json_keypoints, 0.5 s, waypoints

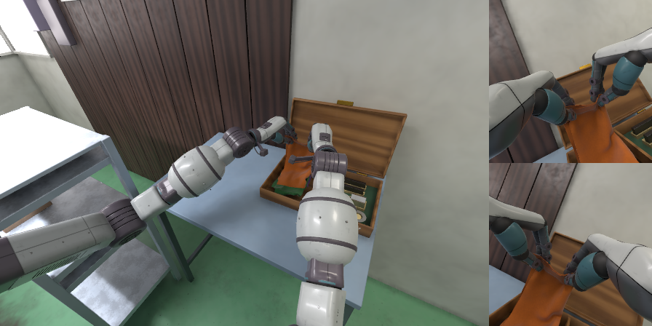R 1034 -112 1060, 60 34 -72, 74 10 67, 0, tips 22 47 154, 31 64 155, 6 59 154. L 1032 -25 1056, 60 -35 -72, -74 10 -66, 0, tips 22 -51 154, 32 -67 156, 5 -60 154. Base. Camera 289 -304 1554, 65 45 -61, 52 -85 -8
{"right": {"points": [961.3, -153.5, 1146.4, 1026.2, -113.2, 1053.3, 1041.0, -111.3, 1066.7], "thumb": [22.1, 47.5, 153.7], "index": [30.6, 63.8, 155.3], "middle": [5.6, 59.2, 154.0]}, "left": {"points": [960.7, 17.1, 1142.8, 1024.9, -24.2, 1049.7, 1039.8, -26.2, 1063.0], "thumb": [22.4, -51.2, 153.9], "index": [31.6, -67.5, 155.9], "middle": [5.1, -59.6, 154.3]}, "base": [0.0, 0.0, 0.000]}

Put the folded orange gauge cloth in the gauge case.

{"right": {"points": [995.7, -153.3, 1111.6, 1056.5, -113.4, 1015.6, 1071.9, -111.5, 1028.2], "thumb": [25.8, 84.0, 137.2], "index": [28.0, 38.2, 143.3], "middle": [6.9, 49.1, 148.2]}, "left": {"points": [995.9, 17.6, 1107.8, 1056.1, -23.6, 1012.1, 1071.5, -25.6, 1024.7], "thumb": [25.6, -88.2, 136.7], "index": [28.1, -40.7, 143.3], "middle": [6.6, -48.5, 147.9]}}
